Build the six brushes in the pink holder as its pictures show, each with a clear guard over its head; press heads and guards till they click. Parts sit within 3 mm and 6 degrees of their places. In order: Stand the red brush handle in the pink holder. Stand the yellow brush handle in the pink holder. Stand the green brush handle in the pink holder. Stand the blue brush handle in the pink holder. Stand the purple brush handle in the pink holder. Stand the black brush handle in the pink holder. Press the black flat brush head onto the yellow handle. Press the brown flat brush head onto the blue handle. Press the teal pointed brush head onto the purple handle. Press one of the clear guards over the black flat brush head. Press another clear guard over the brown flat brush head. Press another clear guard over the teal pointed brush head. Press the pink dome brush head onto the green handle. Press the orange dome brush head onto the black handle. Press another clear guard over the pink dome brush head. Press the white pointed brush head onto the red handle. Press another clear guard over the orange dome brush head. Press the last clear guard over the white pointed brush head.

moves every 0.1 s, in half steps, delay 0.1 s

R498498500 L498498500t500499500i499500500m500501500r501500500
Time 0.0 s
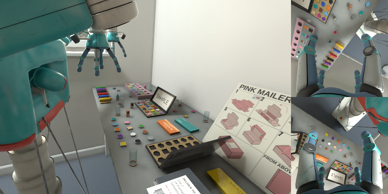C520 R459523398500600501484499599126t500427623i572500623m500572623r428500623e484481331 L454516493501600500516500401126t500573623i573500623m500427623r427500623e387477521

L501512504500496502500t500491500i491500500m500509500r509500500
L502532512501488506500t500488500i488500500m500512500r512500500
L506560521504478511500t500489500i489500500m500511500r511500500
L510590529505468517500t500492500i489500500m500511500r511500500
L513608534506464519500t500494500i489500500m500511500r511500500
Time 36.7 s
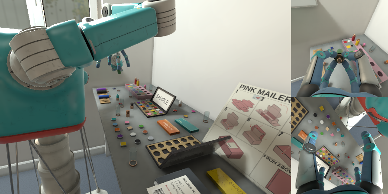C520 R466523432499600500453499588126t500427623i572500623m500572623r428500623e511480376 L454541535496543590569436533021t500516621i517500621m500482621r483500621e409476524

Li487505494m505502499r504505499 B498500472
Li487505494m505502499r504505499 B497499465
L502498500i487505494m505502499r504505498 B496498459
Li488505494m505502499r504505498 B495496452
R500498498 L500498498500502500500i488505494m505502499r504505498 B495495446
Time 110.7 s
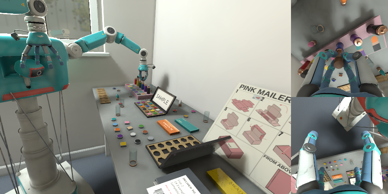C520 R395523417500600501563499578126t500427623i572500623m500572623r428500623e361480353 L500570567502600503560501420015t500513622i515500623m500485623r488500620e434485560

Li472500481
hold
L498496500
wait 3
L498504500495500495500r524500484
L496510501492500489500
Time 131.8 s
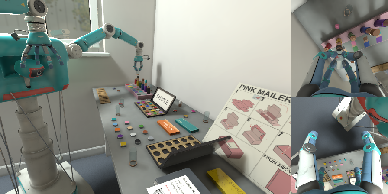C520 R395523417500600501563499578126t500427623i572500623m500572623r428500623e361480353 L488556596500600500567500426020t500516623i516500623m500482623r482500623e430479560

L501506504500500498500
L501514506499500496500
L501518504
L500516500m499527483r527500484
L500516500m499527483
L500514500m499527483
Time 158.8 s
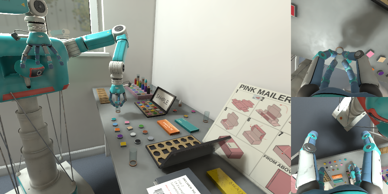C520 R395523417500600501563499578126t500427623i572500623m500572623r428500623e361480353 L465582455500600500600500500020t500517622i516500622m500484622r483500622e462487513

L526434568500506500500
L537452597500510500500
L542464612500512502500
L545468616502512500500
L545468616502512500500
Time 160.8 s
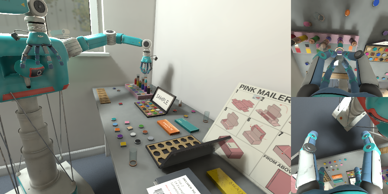C520 R395523417500600501563499578126t500427623i572500623m500572623r428500623e361480353 L506552553500600500594500467020t500517622i516500622m500484622r483500622e434490563

hold
L498498500500502500500
L498498500
hold
hold
L502508500498500498500
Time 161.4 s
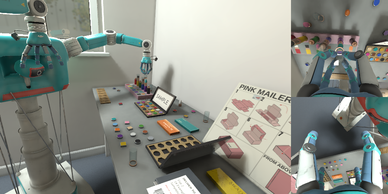C520 R395523417500600501563499578126t500427623i572500623m500572623r428500623e361480353 L506553554500600500594500466020t500517622i516500622m500484622r483500622e434490562

L504520499495498497500
L502528500
L500532500
L498536500500502500500
L500538500
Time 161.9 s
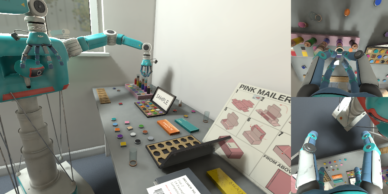C520 R395523417500600501563499578126t500427623i572500623m500572623r428500623e361480353 L506559553501600498594498467020t500517622i516500622m500484622r483500622e435490562

L498538502
L498534502
L494528503500500502500
L491522506503500504500
L489518506i465499474r535499473
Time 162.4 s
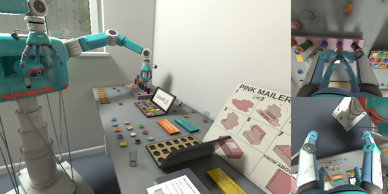C520 R395523417500600501563499578126t500427623i572500623m500572623r428500623e361480353 L506568553501600498594499466020t500517622i516500622m500484622r483500622e437490559

hold
L499508504500500500500
L502500502498500500500
L502494500498500500500
L502488500
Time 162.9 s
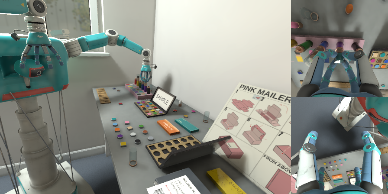C520 R395523417500600501563499578126t500427623i572500623m500572623r428500623e361480353 L506569554501600498594498466020t500517621i516500622m500484622r483500622e437490560

hold
L500492500
hold
hold
hold
L498500500t500488494i480500489m500520489r520500489
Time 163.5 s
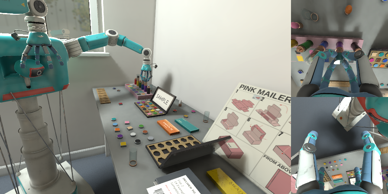C520 R395523417500600501563499578126t500427623i572500623m500572623r428500623e361480353 L506567553501600498594499466020t500517621i516500622m500484622r483500622e437490560

L498504500t500499500i499500500m500501500r501500500
Lt500501500i501500500m500499500r499500500
Lt500502500i502500500m500498500r498500500
Lt500503499i503500499m500497499r497500499
Lt500507500i508500500m500492500r493500500
Lt500508500i508500500m500492500r493500500
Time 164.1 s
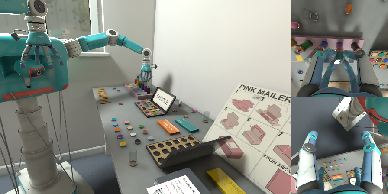C520 R395523417500600501563499578126t500427623i572500623m500572623r428500623e361480353 L506568553501600498594499466026t500520622i519500623m500481623r480500623e437490560

Lt500505501
L500496500
L500490500
L500470500
L498448502
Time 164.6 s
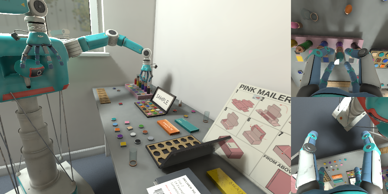C520 R395523417500600501563499578126t500427623i572500623m500572623r428500623e361480353 L507567553501600498594499466041t500527623i527500623m500473623r473500623e437490560

L498418502
L498394500r499500500
L498380500
L500372500
L500368500
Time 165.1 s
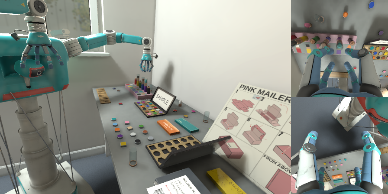C520 R395523417500600501563499578126t500427623i572500623m500572623r428500623e361480353 L506544553501600498594498466041t500527623i527500623m500473623r472500623e433489563

L500372500
L498386500
L498406500502498500500
L500432500
L500456500500500500500
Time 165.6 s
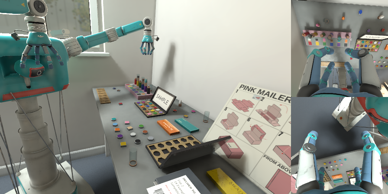C520 R395523417500600501563499578126t500427623i572500623m500572623r428500623e361480353 L506513553502600498594498466041t500527623i527500623m500473623r472500623e437485558

L498478500
L498492500
hold
hold
B500500501
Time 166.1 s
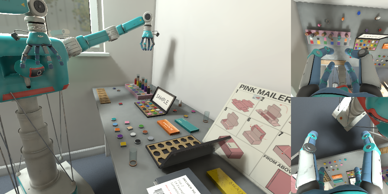C520 R395523417500600501563499578126t500427623i572500623m500572623r428500623e361480353 L506507553502600498594498466041t500527623i527500623m500473623r472500623e439483556

B500500510
B500500526
L497498505 B500500543
L496498509 B500502555
R500498502 B500503562
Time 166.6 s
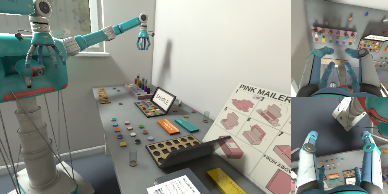C520 R397523422500600501556499583126t500427623i572500623m500572623r428500623e367480355 L496507568502600498597498475041t500527623i527500623m500473623r472500623e431483562

L500498500 B501505564
L498498500 B501506558
R500498500 B500508544
L504498497 B500510528
B502511513
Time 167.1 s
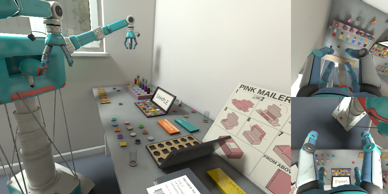C520 R402523433500600501539499592126t500427623i572500623m500572623r428500623e387480362 L470507596502600499600498494041t500527623i527500623m500473623r472500623e406483578

R500498498 L502498498 B510512503
B524512496
B539512484
L513500493 B549510479
L509498494500500502500 B553509478
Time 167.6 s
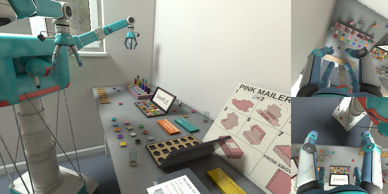C520 R415523432500600501534499594126t500427623i572500623m500572623r428500623e402480362 L475507598502600499600498500041t500527623i527500623m500473623r472500623e408483578

B552508479
B547507478
B536507477
L496496501 B521507477
hold
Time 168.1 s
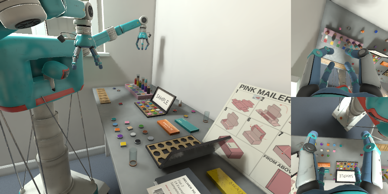C520 R438524424500600501534499594126t500427623i572500623m500572623r428500623e426480353 L498507590501600499600499500041t500527623i527500623m500473623r472500623e432483570

hold
hold
L498500502
hold
hold
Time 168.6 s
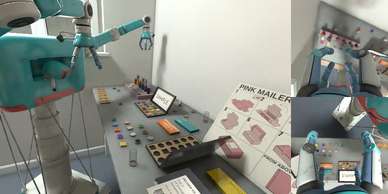C520 R438523422500600501537499593126t500427623i572500623m500572623r428500623e424480351 L504507586502600499600498496041t500527623i527500623m500473623r472500623e439483567

hold
hold
R498498500
hold
L498510502500502500500 B500500500
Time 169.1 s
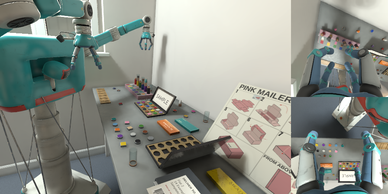C520 R438523422500600501537499593126t500427623i572500623m500572623r428500623e424480351 L504507585502600499600498496041t500527623i527500623m500473623r472500623e439483567

L499532506498506500500
L500560512498512500500
L503590518498518500500
L502610522496520501500
L502618522496522501500
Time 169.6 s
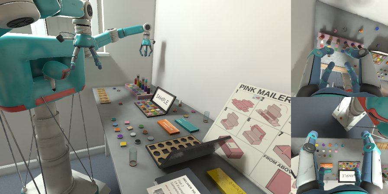C520 R438523422500600501537499593126t500427623i572500623m500572623r428500623e424480351 L505524588501600497599499486041t500527623i527500623m500473623r472500623e436486569

L502620522496524501500
L504620522496524501500
L504618522496522501500
L504618522496522501500
L502606520496520501500
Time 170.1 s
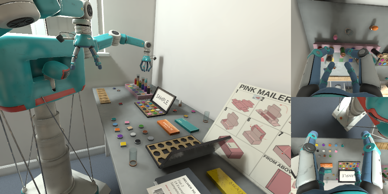C520 R438523422500600501537499593126t500427623i572500623m500572623r428500623e424480351 L506557594498600494594500465041t500527623i527500623m500473623r472500623e440490569

L501590516498516498500
L502570510500510498500
L501544506500506500500
L500524502e517512491
hold
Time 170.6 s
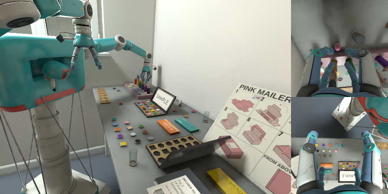C520 R438523422500600501537499593126t500427623i572500623m500572623r428500623e424480351 L507578597497600493589499455041t500527623i527500623m500473623r472500623e449499566

L500500498
hold
hold
hold
L497518505t500497500i496500500m500503500r503500500
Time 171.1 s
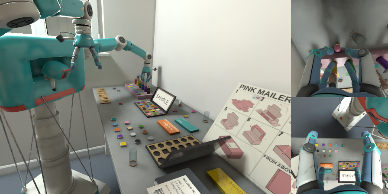C520 R438523422500600501537499593126t500427623i572500623m500572623r428500623e424480351 L507579597497600493589499455041t500527623i527500623m500473623r472500623e450499565

L495542507t500496500m500504500r504500500
L497556505r504500500
L498558502t500494498i491500497m500509497r509500497
L498548500500500498500t500499500i499500500m500501500r502500500
L498532500t500492497i487500495m500512495r512500495
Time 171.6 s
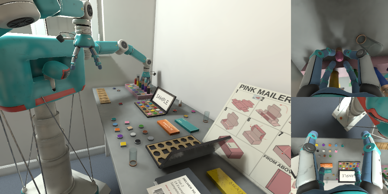C520 R438523422500600501537499593126t500427623i572500623m500572623r428500623e424480351 L506592598497600492589499455029t500521622i521500622m500479622r479500622e454507564

L500514502t500502502i503500502m500497502r498500502
hold
L498498500t500505502r494500503
Lt500502500
hold
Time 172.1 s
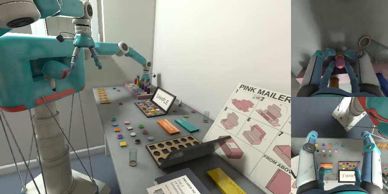C520 R438523422500600501537499593126t500427623i572500623m500572623r428500623e424480351 L506595598498600492589499455032t500523623i522500623m500478623r478500623e455510563

Li501500500r499500500
hold
hold
L500498498t500495500i494500500m500505500r505500500
L500500498
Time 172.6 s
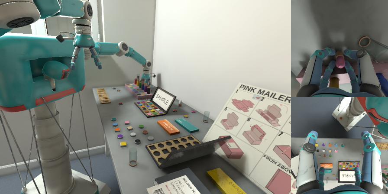C520 R438523422500600501537499593126t500427623i572500623m500572623r428500623e424480351 L506595598498600492589499455033t500523623i523500623m500477623r477500623e454510563

Lt500495500i494500500m500506500r506500500
Lt500495500i494500500m500506500r506500500
Lt500495500i494500500m500506500r506500500
L498494500t500495500i494500499m500506499r506500499
L498478500t500495498i491500496m500509496r509500496
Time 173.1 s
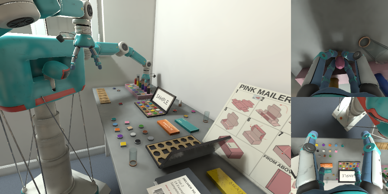C520 R438523422500600501537499593126t500427623i572500623m500572623r428500623e424480351 L506595598498600492589499455019t500516624i516500624m500484624r484500624e455510563

L500458498t500485491i477500485m500523486r523500486
L503436493t500476483i466500472m500534473r534500473
L509420484t500475481i464500469m500535470r536500470
L518420458t500476482i465500471m500535471r535500471
L520424437t500476483
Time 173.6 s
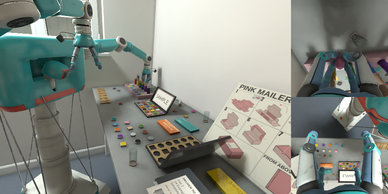C520 R438523422500600501537499593126t500427623i572500623m500572623r428500623e424480351 L508580595498600493589499455014t500514622i514500623m500486623r486500623e451501565

L485428442
L443434460
L428450475
L436470484
R502498500 L461496489
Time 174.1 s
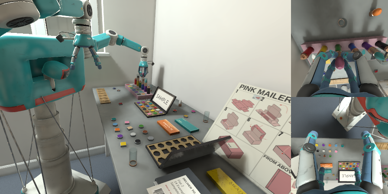C520 R437523422500600501537499593126t500427623i572500623m500572623r428500623e424480351 L498564583498600493589498455014t500514622i514500623m500486623r486500623e433489572

L483514495
L494512499
L498504500
hold
hold
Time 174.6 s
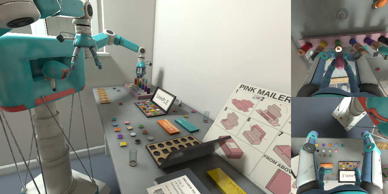C520 R438523422500600501537499593126t500427623i572500623m500572623r428500623e424480351 L495566582498600492589499455014t500514622i514500623m500486623r486500623e428489574

hold
L500508500504500501500
L500518500506500501500
L500520500
L500516502502500500500
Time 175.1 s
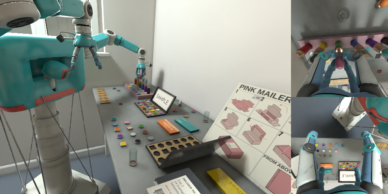C520 R438523422500600501537499593126t500427623i572500623m500572623r428500623e424480351 L495569582497600495589500455014t500514622i514500623m500486623r486500623e429489573

L500514500
L500512500
hold
L498504500
hold
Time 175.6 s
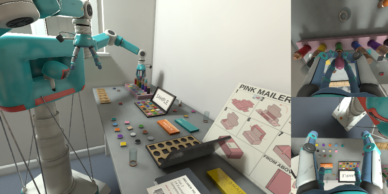C520 R438523422500600501537499593126t500427623i572500623m500572623r428500623e424480351 L495572582497600496589501455014t500514622i514500623m500486623r486500622e431489573

hold
hold
L494510499500500502500
L491516498501502504500
L491520498
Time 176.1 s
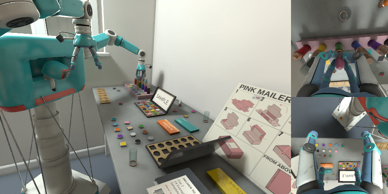C520 R438523422500600501537499593126t500427623i572500623m500572623r428500623e424480351 L495572582497600496589501455014t500514622i514500623m500486622r486500622e431489573

L489522498499502504500
hold
hold
L498508502500498500500
L503500504
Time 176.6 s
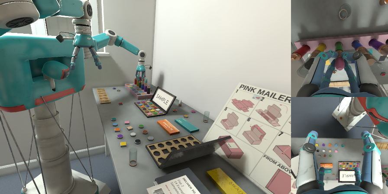C520 R438523422500600501537499593126t500427623i572500623m500572623r428500623e424480351 L494573582496600496589502454014t500514622i514500622m500486622r486500622e431490573

L503494504498498500500
L500490502
L498490500500500498500
hold
L500496500
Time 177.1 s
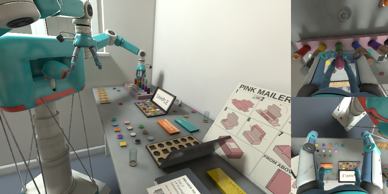C520 R438523422500600501537499593126t500427623i572500623m500572623r428500623e424480351 L495572582497600496589500455014t500514622i514500623m500486622r486500622e431489573

hold
hold
hold
L498500500t500481488i472500480m500528480r528500480
L498504500t500493497i489500495m500511495r511500495
